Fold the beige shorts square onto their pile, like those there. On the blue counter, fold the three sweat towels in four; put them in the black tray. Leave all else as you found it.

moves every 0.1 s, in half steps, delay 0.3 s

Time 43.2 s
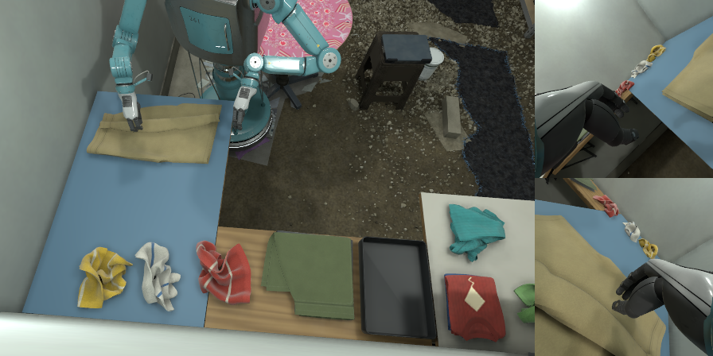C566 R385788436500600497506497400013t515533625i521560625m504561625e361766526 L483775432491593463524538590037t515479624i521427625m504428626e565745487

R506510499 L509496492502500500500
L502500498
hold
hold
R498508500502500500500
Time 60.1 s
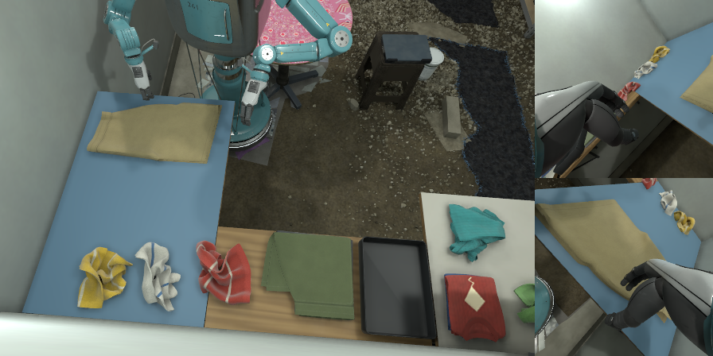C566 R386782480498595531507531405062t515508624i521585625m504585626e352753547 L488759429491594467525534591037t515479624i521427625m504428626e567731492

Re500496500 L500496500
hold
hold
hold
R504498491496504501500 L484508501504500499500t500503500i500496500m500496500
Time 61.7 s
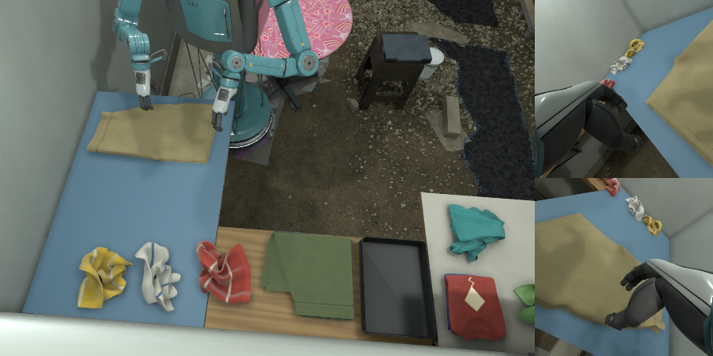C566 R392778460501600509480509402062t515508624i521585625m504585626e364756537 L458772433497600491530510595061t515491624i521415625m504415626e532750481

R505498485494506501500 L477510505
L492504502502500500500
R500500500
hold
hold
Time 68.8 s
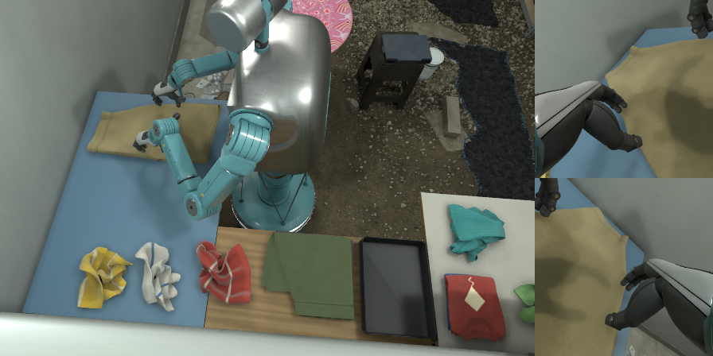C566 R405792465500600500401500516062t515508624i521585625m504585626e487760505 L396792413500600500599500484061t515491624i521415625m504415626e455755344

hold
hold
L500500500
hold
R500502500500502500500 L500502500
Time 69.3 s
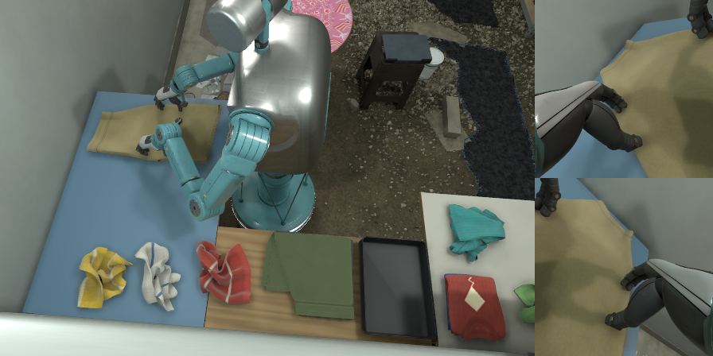C566 R406797465500600500401500516062t515508624i521585625m504585626e488761505 L397797413500600500599500484061t515491624i521415625m504415626e456756344

R500504500 L500504500
R500506500 L500506500
R500508500 L500506500
R500508500 L500506500
R500508500 L500506500
R500508500 L500506500
L500506500
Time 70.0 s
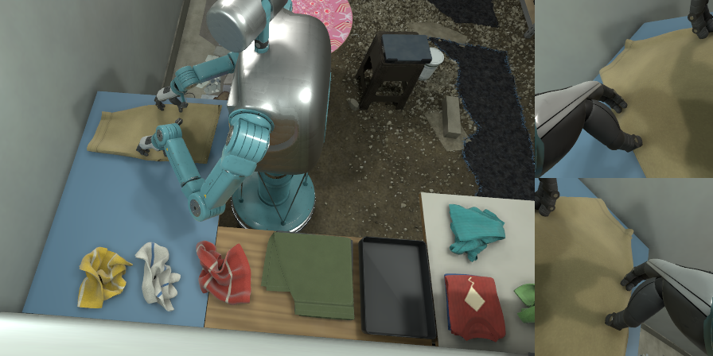C566 R406798465500600500401500517062t515508624i521585625m504585626e488761504 L397798413500600500599500484061t515491624i521415625m504415626e457756345

L500506500m501499500
R502506500
Rm500501500 L500506500t500501500
R500508500
Lm500498500
Li500499500
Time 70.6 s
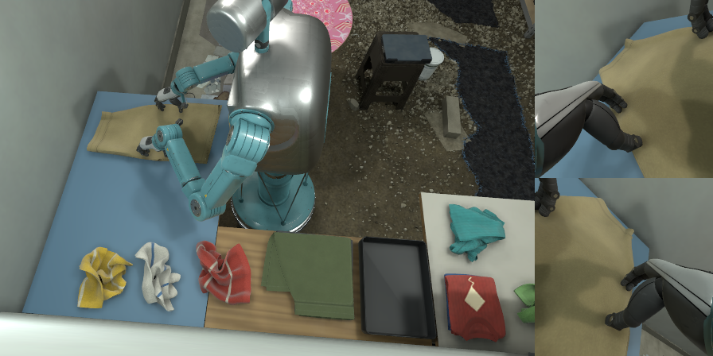C566 R405799465500600500401500517062t515508624i521585625m504585625e488761504 L397799413499600500599501484061t515492624i521415625m504415625e457756345

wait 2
R502506500t501505500i500494500m500495500 Lt500494500i500505500m500504500
L500506500
Rt500505500 Li500505500m500505500
Rt500505500i500495500m500495500 Lt500495500i500505500m500504500
Rt500505500i500495500m500495500 Li500505500m500504501
Ri500495500 Lt500496500i500505500m500504501
Rt500505500i500495500m500495500 Lt500496500i500505500m500504500
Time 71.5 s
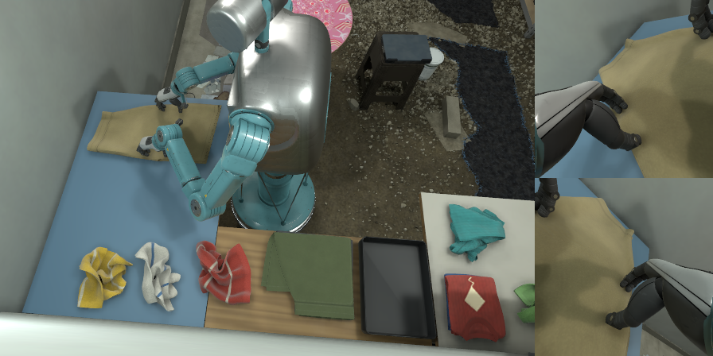C566 R405799465500600500401500517056t515510624i521581625m504581625e488761504 L397799413499600500599500484055t515488624i521419625m504418625e457756345

Ri500495500 L502508500t500496500i500505500m500505500
Rt500505500i500495500m500496500 Lt500496500i500505500m500505500
R500508502t500505500i500495500m500496500 Lt500495500i500505500
Rt500505500i500495500m500496500 L502506498i500505500m500505500
Rt500505500i500495500m500496500 Lt501495500i500505500m500505500
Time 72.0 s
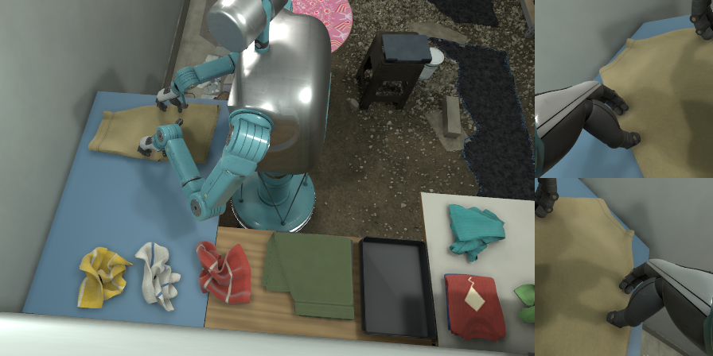C566 R406799465500600500401500517047t515513624i521575625m504575625e488761504 L397799413499600500599501484046t515485624i521424625m504424625e457756345

Rt500506500i500495500m500496500 Lt500495500i500506500
R502506502i500495500m500496501 Lt500495500i500506500m500505500
Rt501506500i500494500m500496501 L500508500t500495500i500506500m500505500
Rt500506500i500494500m500495500 Lt500494500i500507500
Rt500506500i500494500m500494500 Lt500494500i500507500m500505501
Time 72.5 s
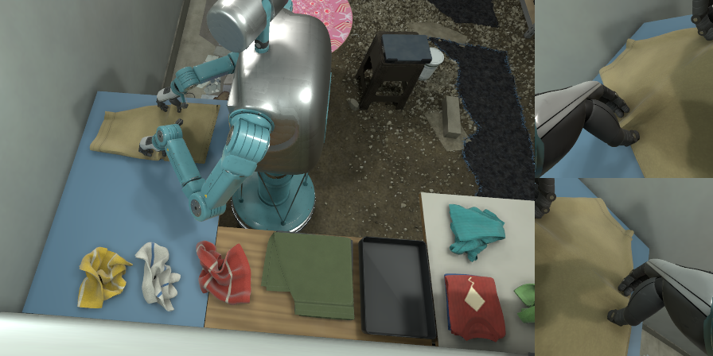C566 R405799465500600500401500517038t515516625i521570626m504569625e488761504 L397798413499600500599501483036t515481625i521430626m504429625e457756345

Rt500506500i500493500m500494500 Lt500494499i500507499m500504500
Rt500507500i500493500m500495500 L502506498t500493499i500508499m500505500
Rt500507500i500493500m500494500 Li500508500m500506500
Rt500508499i500492499m500494499 L502508498t500495500i500506500
Rt500508499i500492499m500494500 Lt500495500i500508499m500505500
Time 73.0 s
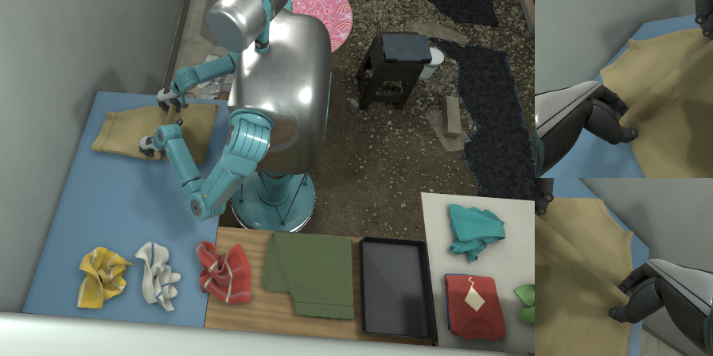C566 R406798465500600500401500517025t515522625i521562626m504562626e488761504 L397798413499600500599501484024t515476625i521437626m504436625e457756345

Rt500508499i500492499m500495500 Lt500494500i500509499m500506500
Ri500493499m500495500 Lt500498500i499509499m500506500
Rt500502500i500493499m500494500 Lt500498499i499503498m500506499
Ri500497499m500494499 L502508500i499501498m500507499
Rm500494499 Li500500499m500506499
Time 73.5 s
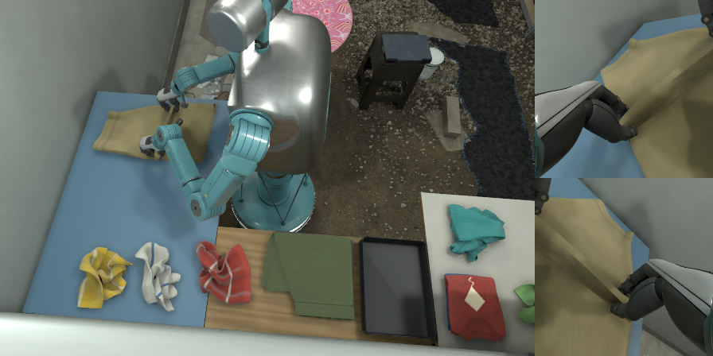C566 R406798465500600500401500517011t515528625i522553626m504555626e488761504 L397798413499600500599501484016t515474625i522444627m504442626e457756345

Rt501512497i499494498m500497498 Lt500495499i500502499m500501499
R502506502t502524493i498487495m500494496 Lt501484496i499509497m500503497
Rt503535488i497481491m500491495 Lt502473492i499516494m500507496
Rt504536486i497480490m501489494 Lt503467488i498519491m500510495
R500508500 L500506498
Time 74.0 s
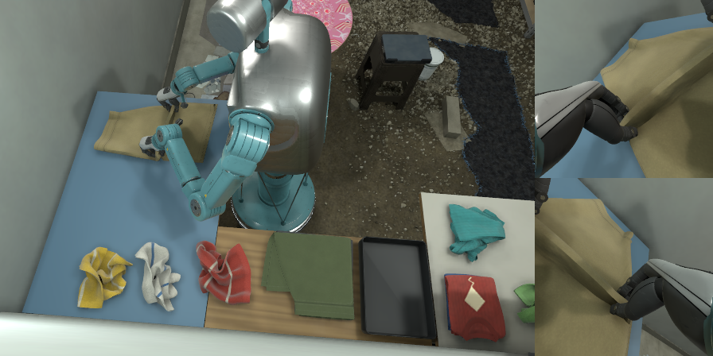C566 R405798465500600500401500517007t515527625i521549625m504550626e488761504 L397798413500600500599500483014t515475625i521446625m504446626e457756345

Rt504535486i497480489 Li497516492
Lt503471488m501508496
Li497517492m501508497
R500506502 Lt503471488i498518492
Lt503470488m501508496
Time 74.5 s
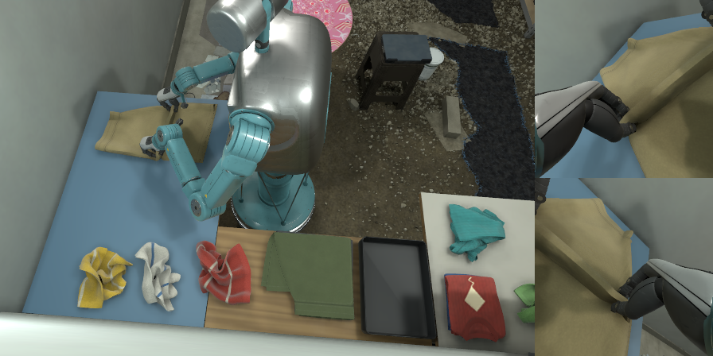C566 R406798465500600500401500517005t515530625i521549625m508550625e488761504 L397799413500600500599500483003t516468624i521451624m503450623e457756345

Lt503469488i498518491m501509496
Li498518491
R500508500 Lt503468487i498519491m502509496
Lt503467487
Lm502509496
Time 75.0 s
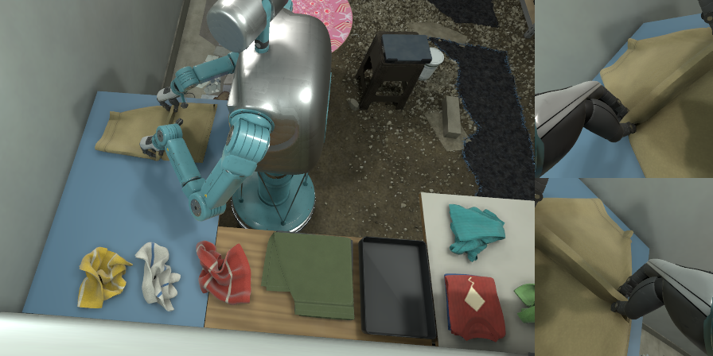C566 R406798465500600500401500517005t516530625i521549625m508551626e488761504 L397798413500600500599500483002t515469624i521452625m502451624e457756345

Lm500509496
Li498519490
Lt503466486m501509495
R500506502 L499506496
Lt503465486
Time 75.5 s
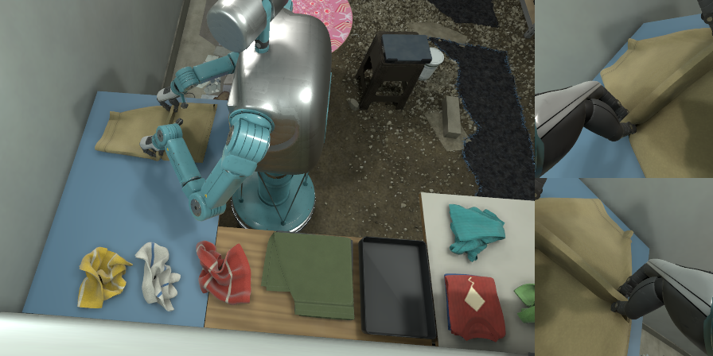C566 R405798465500600500401500517005t516530625i521549625m508551625e488761504 L397798413500600500599500483002t515469625i520453625m502453624e457756345

Lm501509496
hold
R500508502 L500508498m502510495
hold
hold
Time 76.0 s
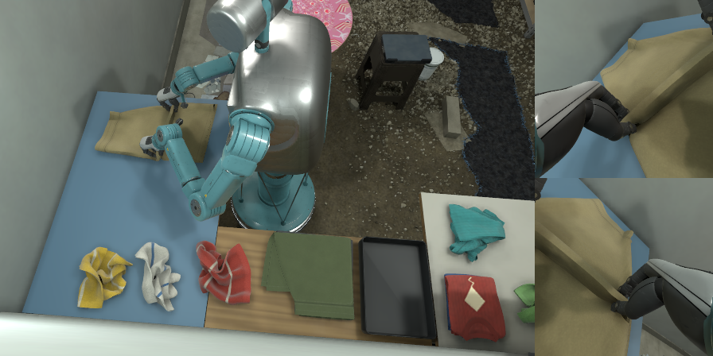C566 R406798465500600500401500517005t516530625i521549625m508551626e488761504 L397798413500600500599500483001t516469625i521452625m502453624e457756345

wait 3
L499506496
hold
hold
R500498502 L500498498
R502488502500500502500 L499488496500500502500
R500476502 L499476496
R500464502501500504500 L500464498501500504500
R500458502501500504500 L500460498499500504500
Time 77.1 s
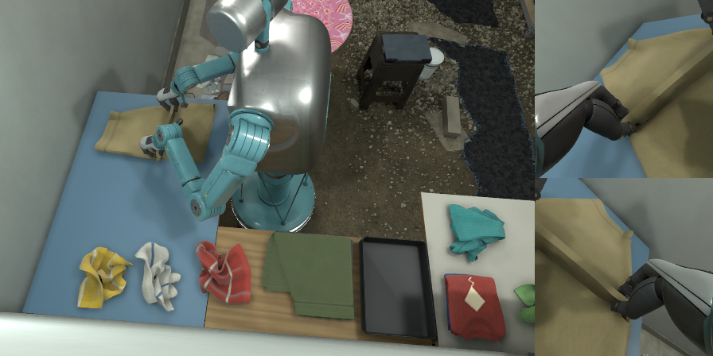C566 R406797465500600500401500517004t516530625i521549625m508551626e488761504 L397797413500600500599500483001t516469625i521452625m503453625e457756344

R500458502501500504500 L500460498499500504500
R500460500501498504500 L500458498501500504500
R500460500501498504500 L500458498501500504500
R500458502501500504500 L500460498501500504500
R500458502499500504500 L500460500501500504500
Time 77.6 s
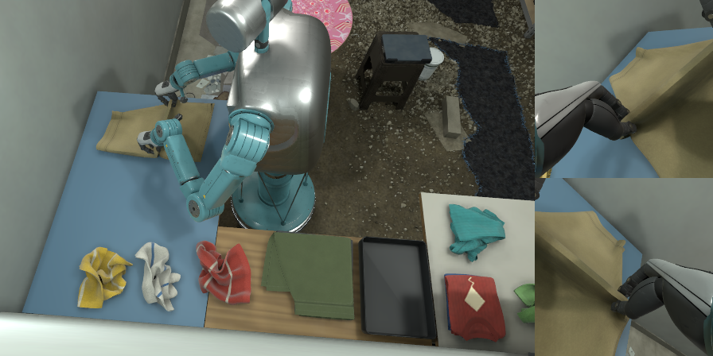C566 R406787465496600501401496517004t516530625i521549625m508551626e487760505 L397787413496600501598504483001t516469625i521452625m502453625e455755344

R502458502499500504500 L500460500501500504500
R502460502501500504500 L502460498
R500468500 L500468498498500502500
R500476500500500502500 L500476500e487492499
L500488500500500502500
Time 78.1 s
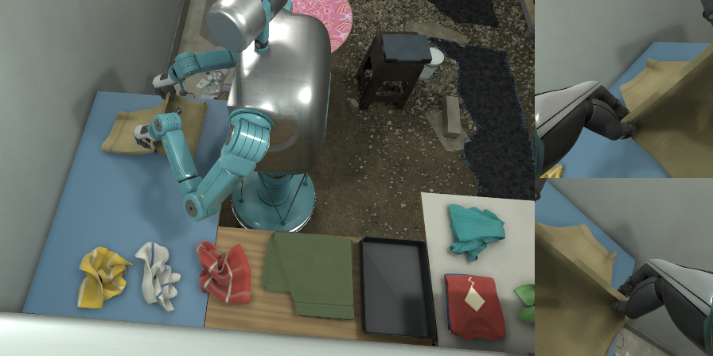C566 R406776465493600501402493516004t516531625i521549625m508551626e484759505 L397776413493600501598507483001t516469625i521452625m502453625e453754344

R500496502
hold
hold
hold
hold
R500496500 L500496498
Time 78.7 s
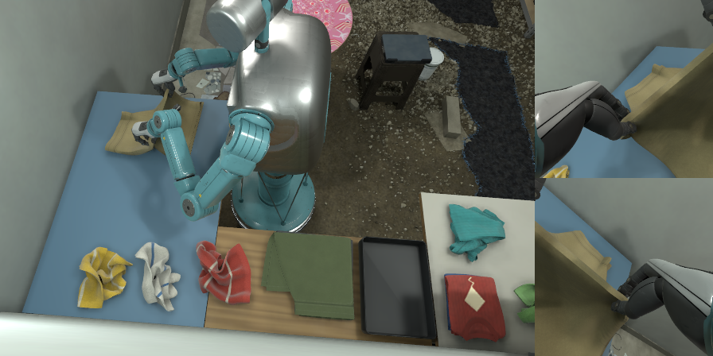C566 R406773465492600501402492517004t516531625i521549625m508551626e483759505 L397773413491600501598509483001t516469625i521452625m502453625e452753344

R500484500e506490491 L500486498e513498512
R500470500500500502500e512478481 L500470498e525488519
R500456500e515468476 L502458500e527476521
R500448502e511464475 L502448500e521470522
R500450500e510462478 L500450498e519468521
R500456500e510460481 L500456498e517466515
R500460500e511460485 L500462500i497521489e517462511
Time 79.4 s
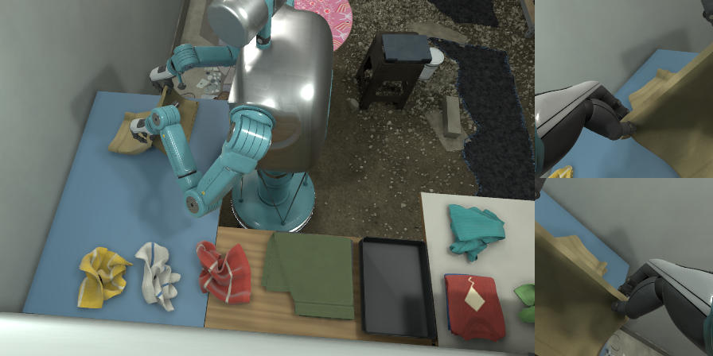C566 R406766465491600501402491517004t516531625i521549625m508551626e485753500 L397766413491600502598509483001t516469625i521452625m502453625e456748348

R500458502e509458486 L500458500e515462511
R500458502e509460486 L500458500e515462513
R500460500e509460486 L500460498e515462511
R500460500e509460486 L500462498e515462511
R500460500e509460486 L500460500e515462513
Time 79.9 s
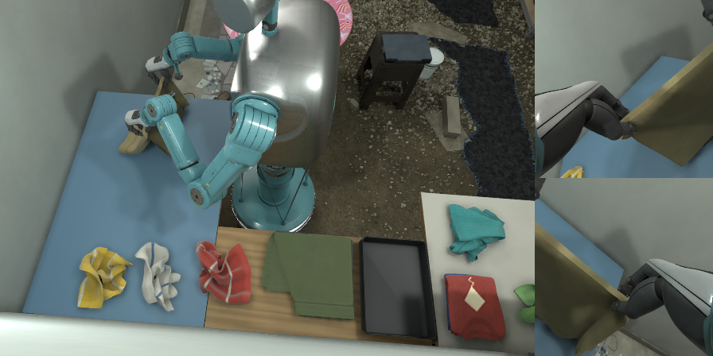C566 R406753465491600501402491517004t516531625i521549625m508551626e487742496 L397753413491600502598509483001t516469625i521452625m502453625e460739352

R500458502e509460484 L500460500e515464515
R500464502e510462481 L500464500e520466516
R500476500e515466483 L498476498e524470515
Re513482483 L500492498e519486512
Le510498508
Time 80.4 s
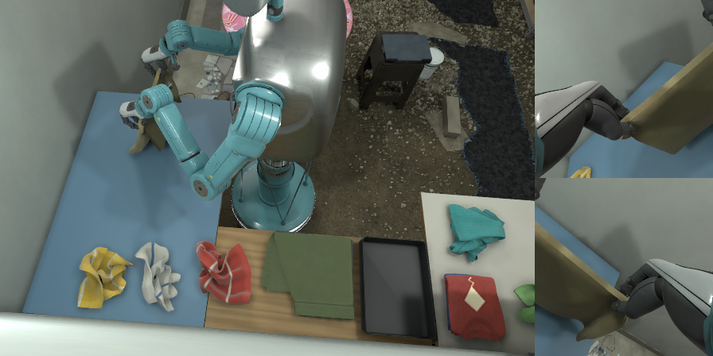C566 R406743465491600501402491517004t516531625i521549625m508551626e490732492 L397743413491600502598509483001t516469625i521452625m502453625e464729355

hold
hold
hold
hold
hold
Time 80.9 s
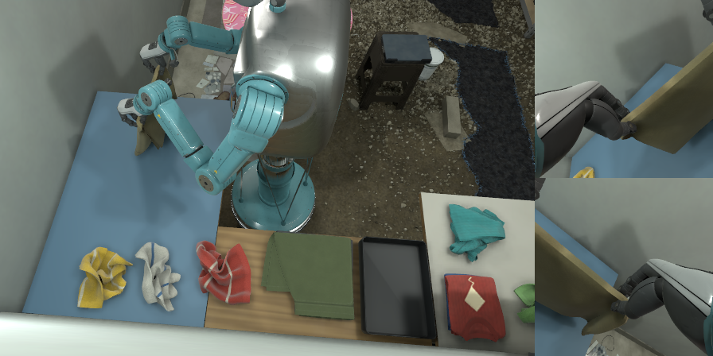C566 R406741465491600501402491517004t516531625i521549625m508551626e492730490 L397741413492600502598509483001t516469625i521452625m502453625e467727357

hold
hold
hold
hold
hold
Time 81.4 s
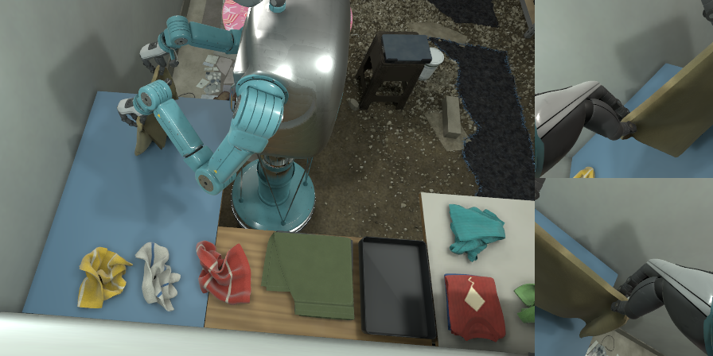C566 R406741465491600501402491517004t516531625i521549625m508551626e491730490 L397741413491600502598509483001t516469625i521452625m502453625e467727357

hold
hold
hold
hold
hold
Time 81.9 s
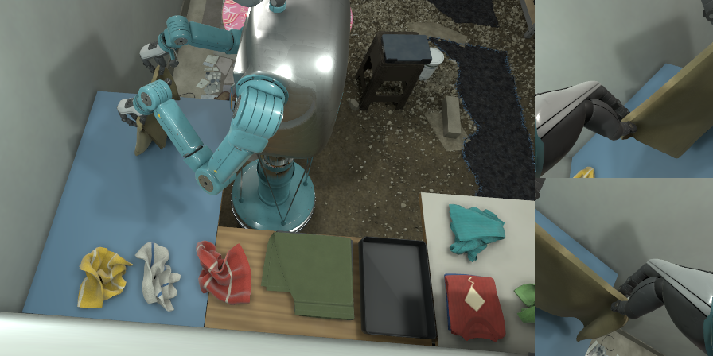C566 R406741465491600501402491517004t516531625i521549625m508551626e491729490 L397741413491600502598509483001t516469625i521452625m502453625e467727357

hold
hold
hold
hold
hold
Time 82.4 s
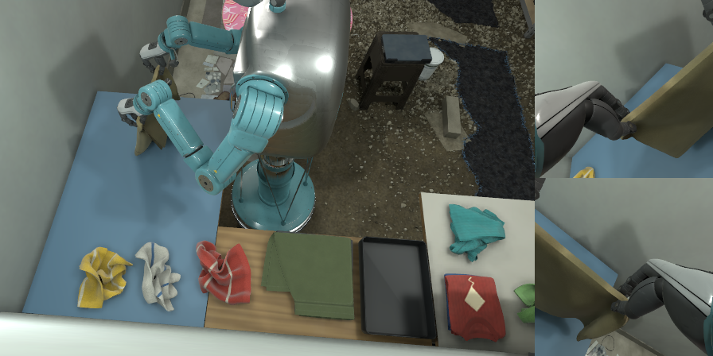C566 R406741465491600501402491517004t516531625i521549625m508551626e491729490 L397741413491600502598509483001t516469625i521452625m502453625e467727357

hold
hold
hold
hold
hold
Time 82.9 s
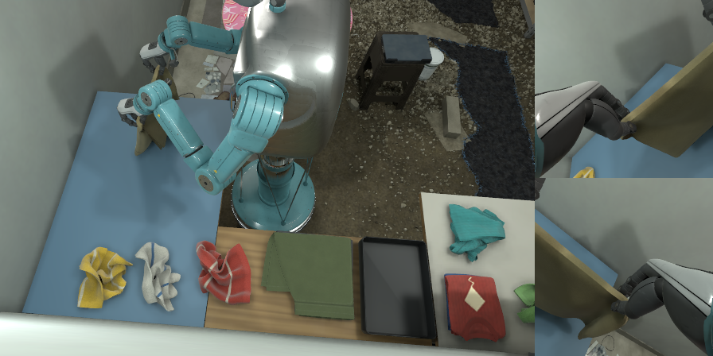C566 R406741465491600501402491517004t516531625i521549625m508551626e491729490 L397741413491600502598509483001t516469625i521452625m502453625e467727357

hold
hold
hold
hold
hold
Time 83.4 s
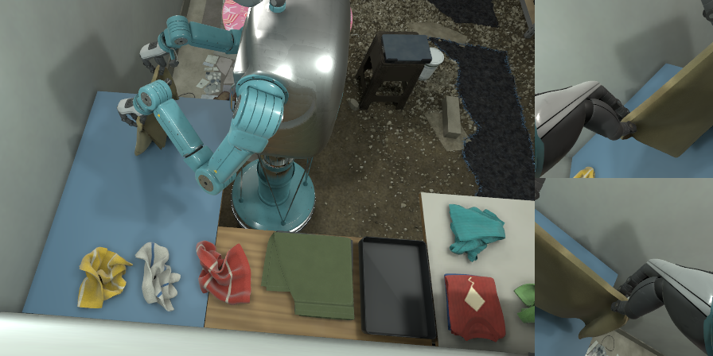C566 R406741465491600501402491517004t516531625i521549625m508551626e491729490 L397741413491600502598509483001t516469625i521452625m502453625e467727357

R494492501 L494492501500498502500
R488482503501498504500e483492516 L488482503501498504500e480490492
R480470504502498508500e474486530 L480470504502500508500e466482487
R477462507502500510500e467480536 L477462505500500510500e468482493
R475458507500500510500e465476536 L475458505500500510500
R473458508500500510500e465474536 L473458506502500510500
R473458506502498510500e464474532 L471458506502500510500
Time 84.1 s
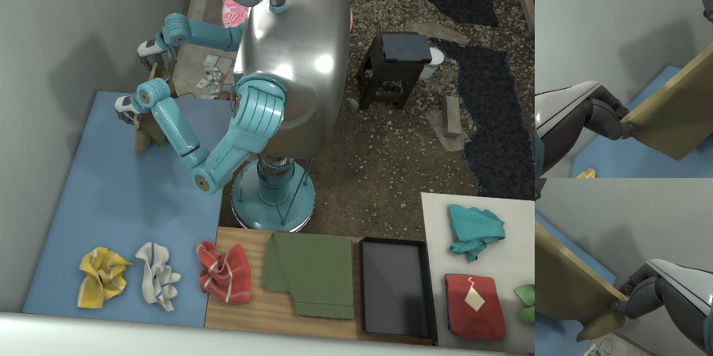C566 R402735466487599502402487516004t516531625i521549625m508551626e487727494 L393735413487599502598513484001t516468625i521452625m502453625e462725356

R473458506502498510500e470478521 L473458506503500512500
R473458506500498510500e475482509 L473456506503500512500
R473456508501500512500e477484505 L473456508503500512500
R473458506503500512500 L473458508502500510500e469478500
R475460505502500510500 L475460507500500510500e465472489
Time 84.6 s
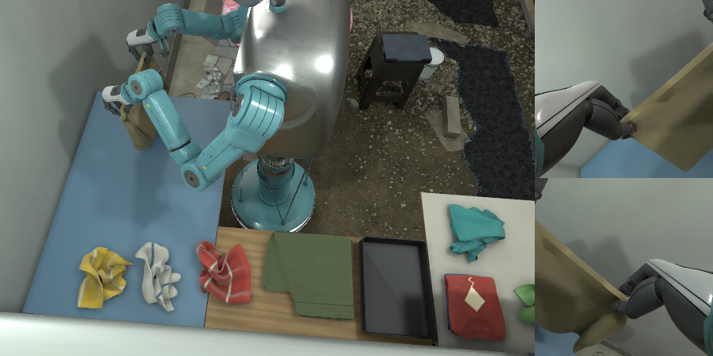C566 R396726467479598503403479515004t516531625i521549625m508551626e479721500 L387726415479598503596522485001t516468625i521452625m502453625e456721358

R478466505502500508500 L478466505500500510500e472476492
R486474503501500506500 L486476503
R492486502 L494486501501500504500
hold
hold
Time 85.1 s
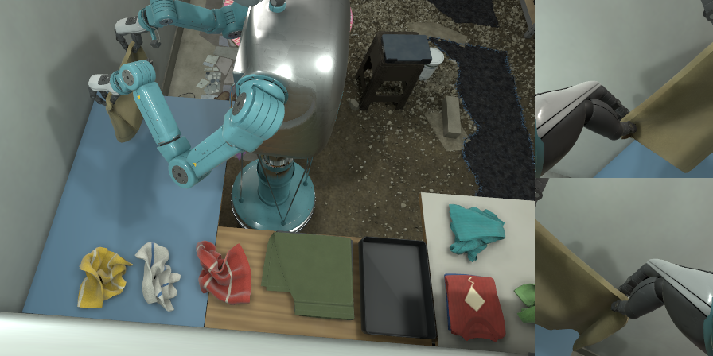C566 R389716469471596505406471515004t516531625i521549625m508551626e473718501 L380716417470595504594530485001t516468625i521452625m502453625e449716358

hold
B500500501
B499500505
B498501511
R502498500 B497501517
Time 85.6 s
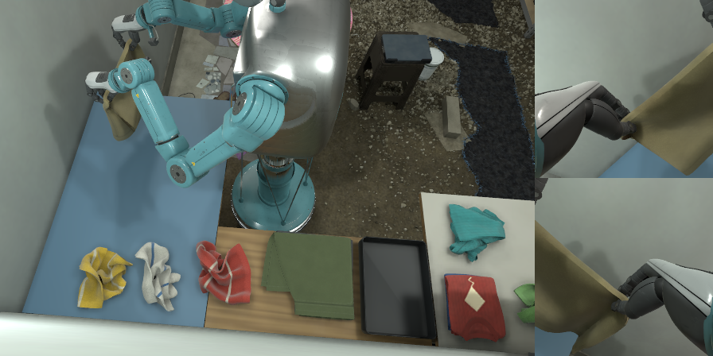C566 R388715469470595505406470515004t516531625i521549625m508551626e473717500 L380715417469595504594531485001t516468625i521452625m502453625e449716358

R502498500500498502500 L500498498 B496502523
B495502530
B495503536
B494503541
Ri497478489 B492503546
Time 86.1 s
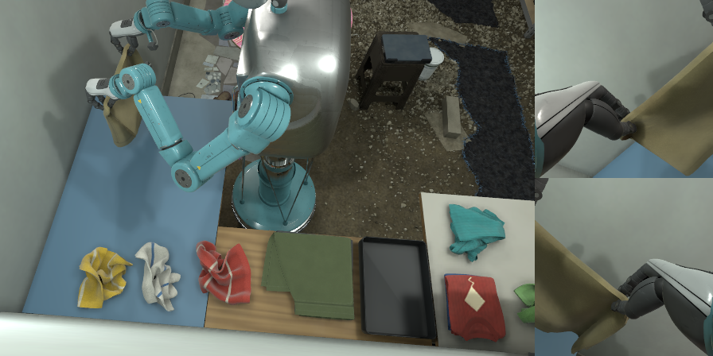C566 R387715460470595503405469509004t516531625i521549625m508551626e469718496 L381715408469595502595531491001t516468625i521452625m502453625e456716352

B491503551
B491504557
R500498500 B490505561
B489505565
B489504569
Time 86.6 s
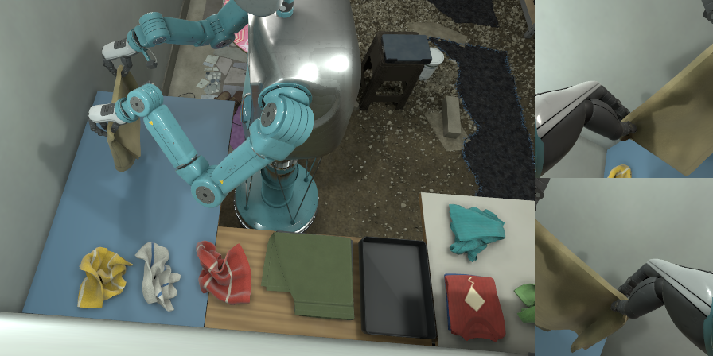C566 R386715435469595498405469492004t516531625i521550625m508551626e460718484 L390715382469595497595531507001t516468625i521452625m502453625e474716340

B488504573
B488505575
B487505577
B487505580
B487506582
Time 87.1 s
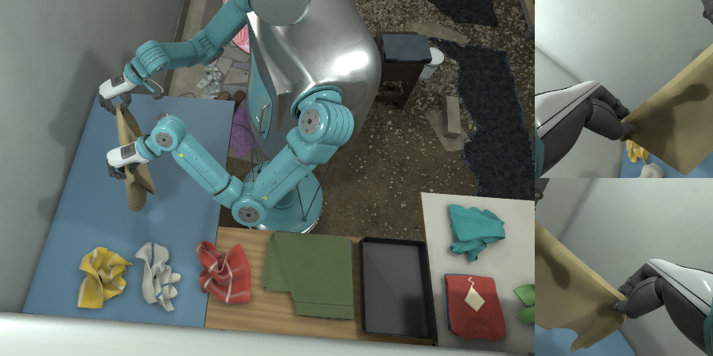C566 R393715397471595490411469467004t517531625i521550625m508551626e452718463 L410715347471595489589531532001t516468625i521452625m502453625e503716328

B487506583
B486505583
L500500500500498500500 B486505583
B486506583
L500498502 B486506582
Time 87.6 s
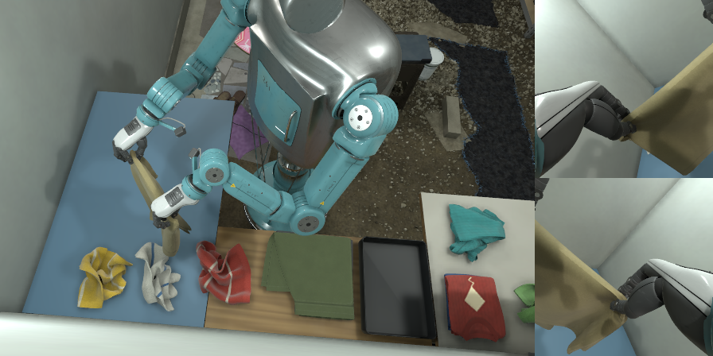C566 R414715356476595482425469441004t518531625i521550625m508550626e449718437 L446715314476595481575531558001t516468625i521452625m502453625e540716325

B487505581
B487505579
B487505577
B488505574
B489505571
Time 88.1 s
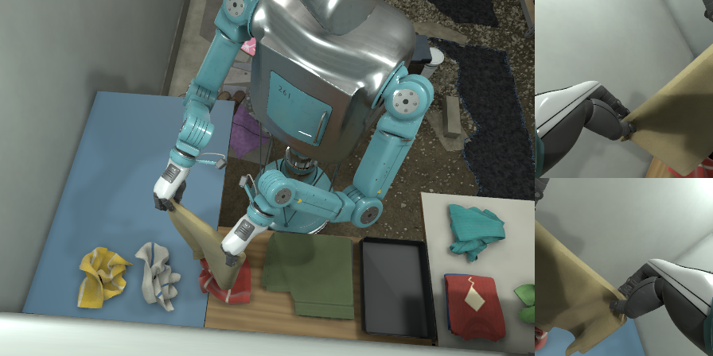C566 R450715321483595474450469419004t519531625i521550626m508550625e455718412 L495715293484595473550531581001t515468625i521452625m502453625e576716334

L500500500 B489504568
B489504564
B490504560
B491504555
B492504550
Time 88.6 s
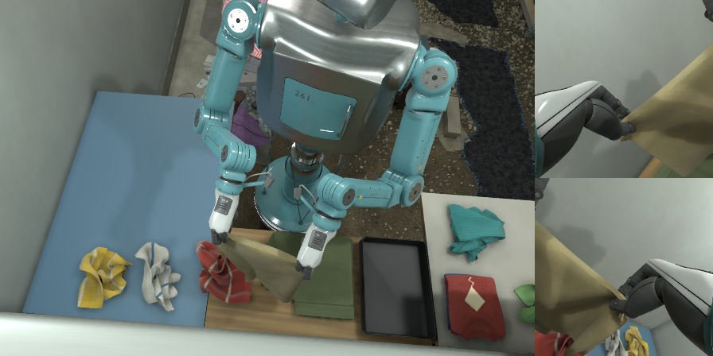C566 R482715305490595471471469409003t520531625i521550626m508549625e465718393 L533715288491595470529531591001t515468625i521452625m502453625e604716350

B493503544
B494503539
B495502533
B496502527
B496502521
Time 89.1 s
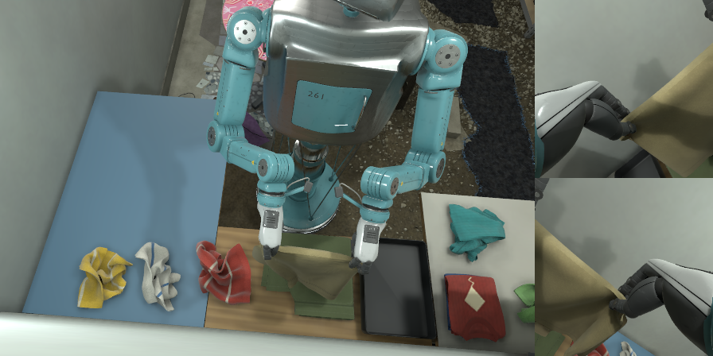C566 R510715298496595470489469405003t521531625i521550626m508549625e476718381 L563715292497595469511531594001t515468625i521452625m502453625e620716365

B497501515
B499500509
hold
hold
hold
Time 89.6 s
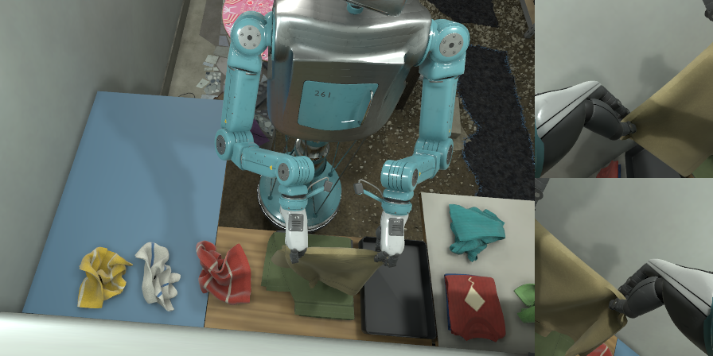C566 R523715297499595469498469405003t521531625i521550626m508549625e480718377 L576715295499595469502531595001t515468625i521452625m502453625e625716371

hold
hold
R496500493 L496500491
R494500483 L494500481
R490500472498502500500 L489500470498502500500
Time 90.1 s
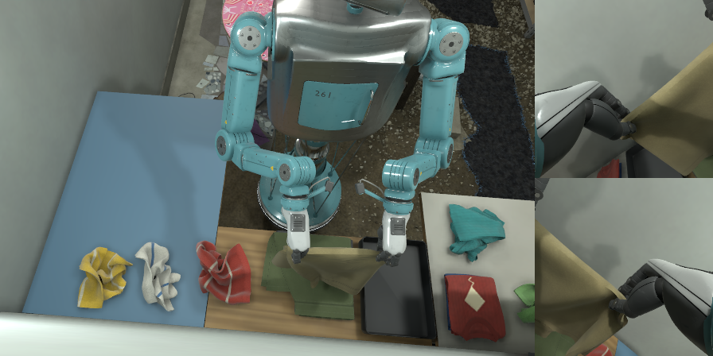C566 R523715297499595469498469405003t521531625i521550626m508549625e480718377 L576715295500595469502531595001t515468625i521452625m502453625e625716371

R486500464 L486500462e497480478
R485500460 L487502458498502500500e504472471
R485502460498502500500 L486502456e500474473
R486504462 L486504456498502500500e491480479
R486504462496502499500e491484486 L485504458e493478479
